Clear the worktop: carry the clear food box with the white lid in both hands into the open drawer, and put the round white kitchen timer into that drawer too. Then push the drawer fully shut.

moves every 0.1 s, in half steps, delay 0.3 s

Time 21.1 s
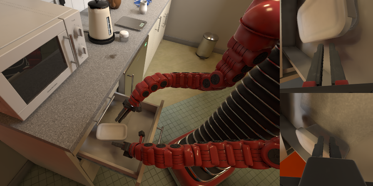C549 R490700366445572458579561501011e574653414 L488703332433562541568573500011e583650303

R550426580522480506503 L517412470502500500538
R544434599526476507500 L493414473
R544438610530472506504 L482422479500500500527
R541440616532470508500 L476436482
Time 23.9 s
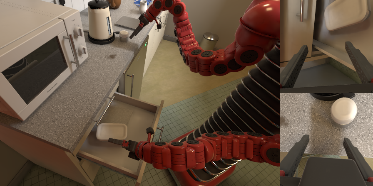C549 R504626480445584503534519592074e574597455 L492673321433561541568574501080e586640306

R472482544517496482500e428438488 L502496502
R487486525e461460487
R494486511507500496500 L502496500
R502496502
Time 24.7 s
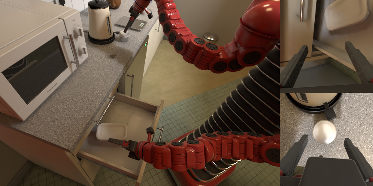C549 R495622493460591513533501594077e550579447 L492673321433561541568574501080e586640306

hold
R501496496
hold
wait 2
R500508500
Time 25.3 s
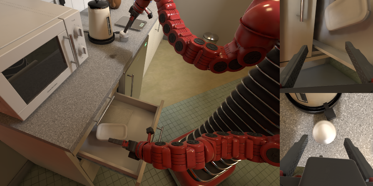C549 R495622493460590514533500594077e550579447 L492673321433561541568574501080e586640306

R496522499e492506489
R489542498e486512482
R484554499502500500500
R484556501 L502498498
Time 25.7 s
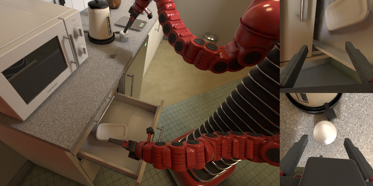C549 R495623493460590514533500594077e550579447 L492673320433561541568574501080e586640306

R484552503
R485542505
R489536504 L502496500
R491528504
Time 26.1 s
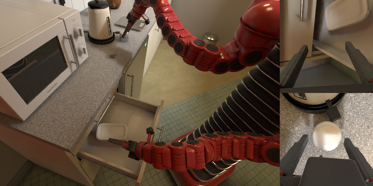C549 R491634493460591514533500595077e547583445 L492673320433561541568574501080e586640306

R494520503
hold
hold
hold
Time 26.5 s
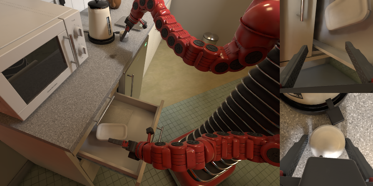C549 R489639494460591514533500595077e546586445 L492673320432561541568574501080e586639306

R502496500500500500460
R502498500500500500460 L502498500
R502498500500500500460
R502496500500500500460
R502496500500500500490
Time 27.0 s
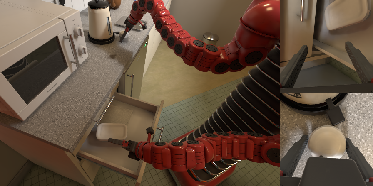C549 R489640494460591514533500595070e546586445 L492673320433561541568574501080e586639306

R504488499500500500490
R504478499500500500490
R506460499
R507446496
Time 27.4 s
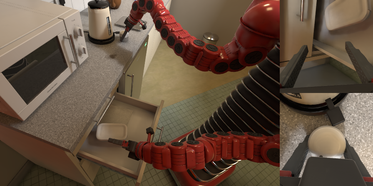C549 R489640494460591514533500594061e546586446 L492673320433561541568574501080e586639306

R509444496
R507454496
R505472497
R504486497
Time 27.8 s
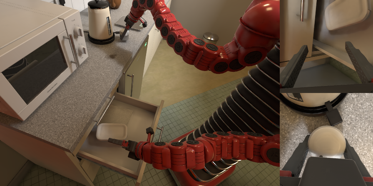C549 R490634494460591514533500594061e546582446 L492673320433561541568574501080e586639306

hold
hold
hold
hold
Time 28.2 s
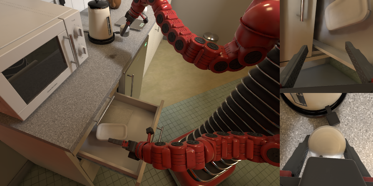C549 R490630494460591514533500595061e546580446 L492673320433561541568574501080e586639306

hold
R504496499
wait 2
R506496487503502504500
R507494472505502507500e504526460
R508490449508504511500e517546442
R510482435511506514500e535560440
R512478436513506514500e558578472
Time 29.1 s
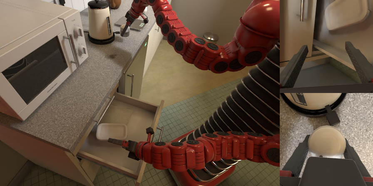C549 R490630492459590515533500594061e547582443 L492673320433561541568574501080e586639306

R509478441513504512500e565574510
R511490443508502509500e567562532
R509500443504500509500e561548533
R509496443504500509500e554534526 L502498500
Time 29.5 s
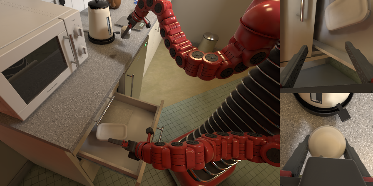C549 R492627483453585523537495593061e553590436 L492673320433561541568574501080e586640306

R511494433504498511500e551524522
R517492413504496511500e552526524
R524498393500492512500e545526524 L504496499
R529502378494486509500e541520521
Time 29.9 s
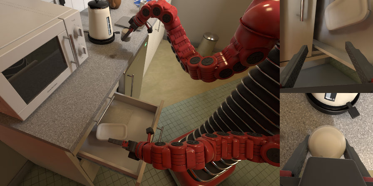C549 R493626472448581529539492592061e566600442 L492673320433561541568574501080e586640306

R533510369487478505500e534512516
R534514363480470500500e531500512
R538518360477466496500e524498509 L502498500
R537518358475464495500e518500507
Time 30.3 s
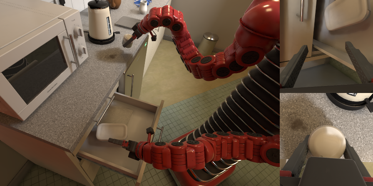C549 R497627452442578525533495594061e574604445 L492672320433561541568574501080e586639306

R536522360476466494500e510504500
R531528368478470494500e504506491
R524542375484478493500e493516477 Le499502496
R512558386490490490500e476526460 Le499502496
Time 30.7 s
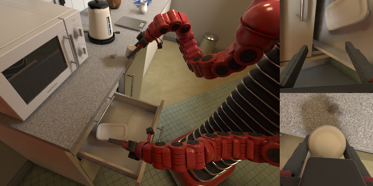C549 R503631429441581503514506599061e578604446 L492673320433561541568574501080e586639306

R500572394498500488500e458540441 Le499500496
R489584404504508487500 L502498500
R485590411508514488500
R483596416512518487500e444554401 Le499500496
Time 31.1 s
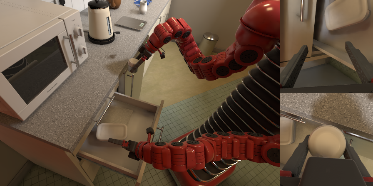C549 R505642409446584493507512599061e576608440 L492673320433561541568574501080e586639306

R484596418512518487500e447564394
R485598423512516487500e452574393
R487600435510514490500e464574401
R490604449507512493500e484580418
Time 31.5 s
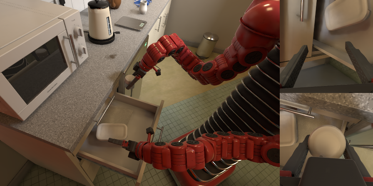C549 R502656395452588501515507599061e569614429 L492673320433561541568574501080e586639306

R495608464506508497500
R500612482e518586458
R503616493
R504616499
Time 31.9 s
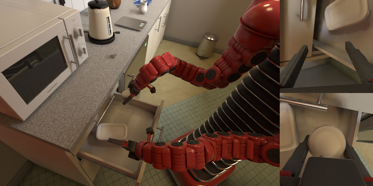C549 R499678384459591509524501597061e562630409 L492673320432561541568574501080e586639306

R502612502
R504602501500500502500
R502584502
R504562501
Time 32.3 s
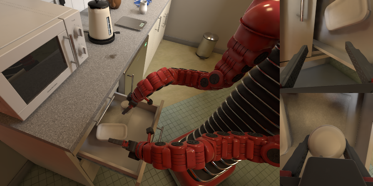C549 R499699383459591511524500597061e566643405 L492673320432561541568574501080e586639306

R502542502
R502524502
R500510498
hold
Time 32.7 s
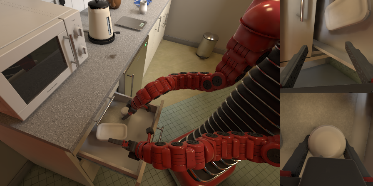C549 R499711383459591511525499597061e568649403 L492673320433561541568574501080e586639306

R502500498
hold
hold
R502500500500500500519
hold
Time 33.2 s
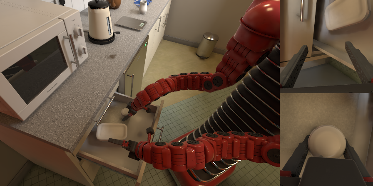C549 R499713383459590511525499597061e569651403 L492673320432561541568574501080e586639306

hold
hold
R502492500
R502484500
R500470500
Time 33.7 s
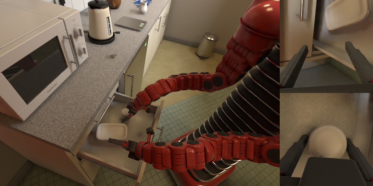C549 R499714383459590511525499597080e569651403 L492673320433561541568574501080e586639306

R500450500
R500428500
R502408500
R505404493502500502491e481452506
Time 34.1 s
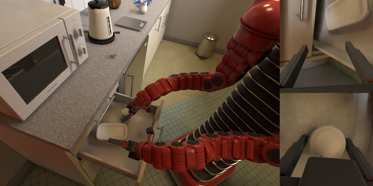C549 R499711383459590511524500597080e569649403 L492673320433561541568574501080e586639306

R513418483507500505500
R522444469510500510480
R538472454514500518500
R555490438515500526490
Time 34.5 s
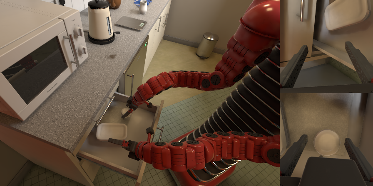C549 R499698382458590511524500597078e567644405 L492673320433561541568574501080e586639306

R574494432514498532500
R577492436510496531500e565534467
R553492457504496522500e551538472
Re533540473
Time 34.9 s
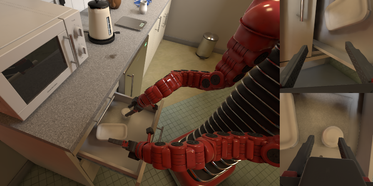C549 R504691376449584517525495597048e570642401 L492673320433561541568574501080e586639306

Re521538473
Re519536474
Re519534472
Re519532470
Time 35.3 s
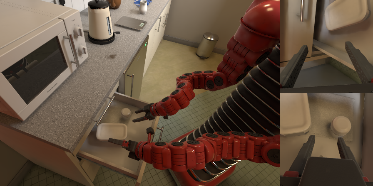C549 R514690367437575519523495597048e581650395 L492673320433561541568574501080e586639306

Re519530470
Re518528468
Re518526466
Re520524466
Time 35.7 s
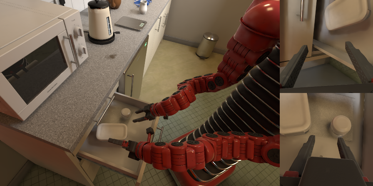C549 R514690367438576519523494597048e583654392 L492673320433561541568574501080e586639306

Re519522464
Re519520462
Re519518462
Re519516460
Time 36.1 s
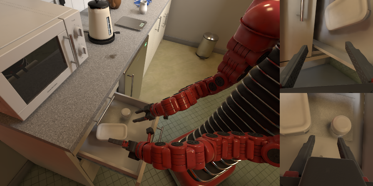C549 R514690367438576519523494597048e587659386 L492673320433561541568574501080e586639306

Re519514460
Re518512458
Re518510456
Re517508454
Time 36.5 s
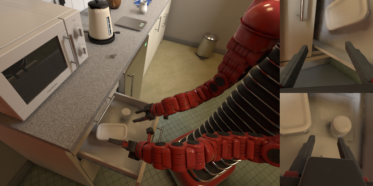C549 R514690367437576519523495597048e591663378 L492673320433561541568574501080e586639306

Re519504453
Re519500451
Re519498451
Re517496452
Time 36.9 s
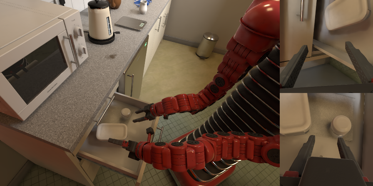C549 R514690367438576519523495597048e594664373 L492673320433561541568574501080e586639306

Re517492450
Re517488450
Re517484450
Re517480450
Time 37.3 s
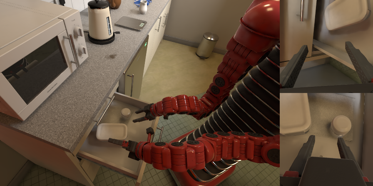C549 R514690367438576519523495597048e598664365 L492673320433561541568574501080e586639306

Re515476450
R504498499e515472450
Re513468451
Re511464453
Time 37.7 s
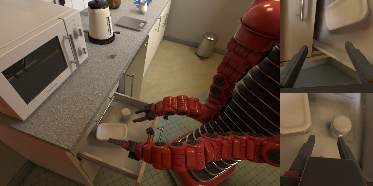C549 R514690367437576519523495597048e600662356 L492673320433561541568574501080e586639306

Re508460456
R518492490501500506493e537464462
R550480466502496520500e598478479
R583470447504494532486e651492503
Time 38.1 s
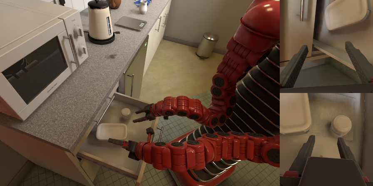C549 R514690367438576519523494597048e603654346 L492673320433561541568574501080e586639306

R600466438505492538500e671514538
R602464437506494540493e654540578
R601468441503494538500e628550601
R598476448503496534490
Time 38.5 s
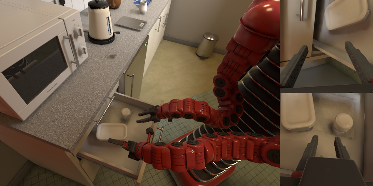C549 R521688363431570519522496597034e616651343 L492673320433561541568574501080e586639306

R593496467501502524500
R584520490498510513491
R571548521496518499500
R554564538494520489495
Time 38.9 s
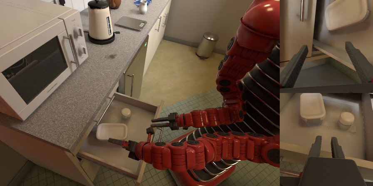C549 R539683353418554518519497598017e641658358 L492673320433561541568574501080e586639306

R531564545495520485500
R506550540495516487500
R476530533
R451514530499504494500e473500469
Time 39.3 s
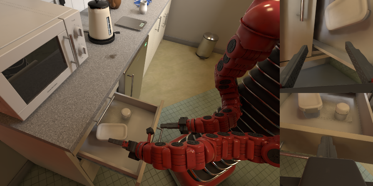C549 R552691355418552524528500596000e647662369 L492673320432561541568574501080e586639306

R430502530
R417498535
R401498538
R396498541
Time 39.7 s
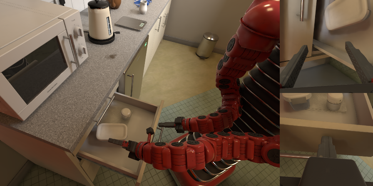C549 R547697360423557527533499594000e643662364 L492672320432561541567574501080e586639306

R392494540498500502500
R394496539
R394496539
R395498537
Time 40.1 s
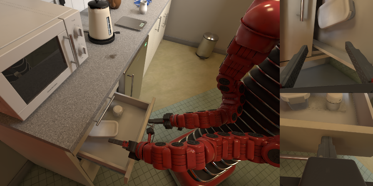C549 R533697366423557528533499594000e634664359 L492673320432561541567574501080e586639306

R394496539
R394496539
R394496539
R395494537
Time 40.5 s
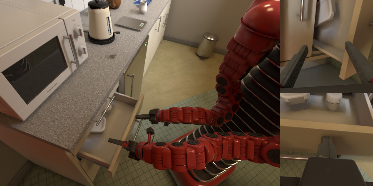C549 R515697372423557528534500594000e616667356 L492673320432561541567574501080e586639306

R399496536
R405494535
R418496530
R432494526
